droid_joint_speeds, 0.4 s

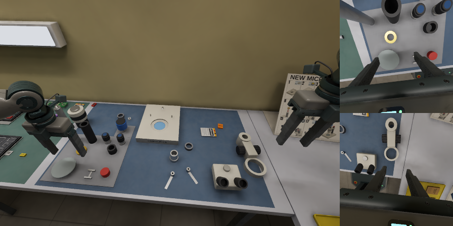R joints 126 64 -114 125 -73 88 -122, 461 -341 214, 0 0 -100, 0 -100 0, 60. L joints 82 79 -84 126 88 -89 47, 443 428 84, 0 0 -100, 0 -100 0, 106. Torso joints 598. Base. Camera 138 8 578, 75 7 -66, 9 -100 0

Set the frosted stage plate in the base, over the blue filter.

[0.00, 0.00, 0.00, 0.00, 0.00, 0.00, 0.00, 0.53, -0.16, 0.15, -0.07, -0.01, -0.13, 0.19, -0.15, 0.17, 0.000, 0.000, 0.000, 0.000]
